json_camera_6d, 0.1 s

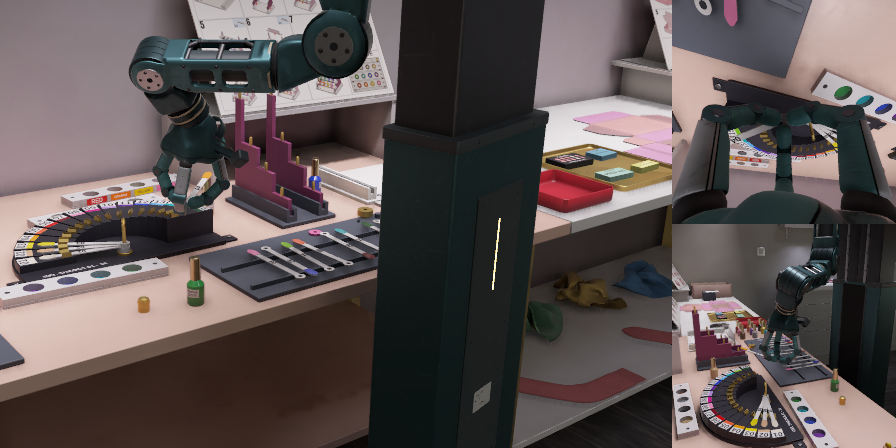R -237 -24 1479, -18 89 43, -89 4 -46, 10, tips 0 -13 136, 11 7 137, -12 7 136. Base. Camera 564, 4 -94 -33
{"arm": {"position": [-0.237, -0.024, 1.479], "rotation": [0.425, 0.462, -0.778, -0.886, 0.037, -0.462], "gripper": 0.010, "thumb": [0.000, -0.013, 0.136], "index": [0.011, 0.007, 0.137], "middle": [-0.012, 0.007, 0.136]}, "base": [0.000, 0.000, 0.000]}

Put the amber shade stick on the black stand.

{"arm": {"position": [-0.246, -0.028, 1.478], "rotation": [0.572, 0.429, -0.699, -0.804, 0.127, -0.581], "gripper": 0.000, "thumb": [0.000, -0.010, 0.135], "index": [0.007, 0.004, 0.134], "middle": [-0.008, 0.004, 0.133]}, "base": [0.000, 0.000, 0.000]}
